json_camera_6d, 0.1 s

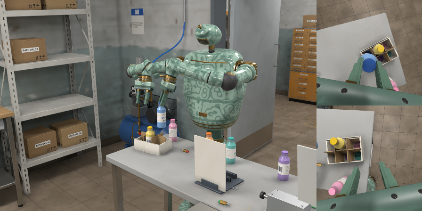R -97 -21 2073, -15 99 -6, -87 -11 47, 44. L 16 -12 1875, -33 93 14, -24 -23 94, 27. Base. Camera 765, -3 -96 -26
{"right": {"position": [-0.097, -0.021, 2.073], "rotation": [-0.462, -0.119, -0.879, -0.874, -0.105, 0.474], "gripper": 0.044}, "left": {"position": [0.016, -0.012, 1.875], "rotation": [-0.912, -0.276, -0.304, -0.244, -0.231, 0.942], "gripper": 0.027}, "base": [0.000, 0.000, 0.000]}

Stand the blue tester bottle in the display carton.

{"right": {"position": [-0.097, -0.021, 2.074], "rotation": [-0.462, -0.119, -0.879, -0.874, -0.105, 0.474], "gripper": 0.044}, "left": {"position": [0.000, -0.015, 1.887], "rotation": [-0.914, -0.290, -0.282, -0.218, -0.234, 0.947], "gripper": 0.021}, "base": [0.000, 0.000, 0.000]}
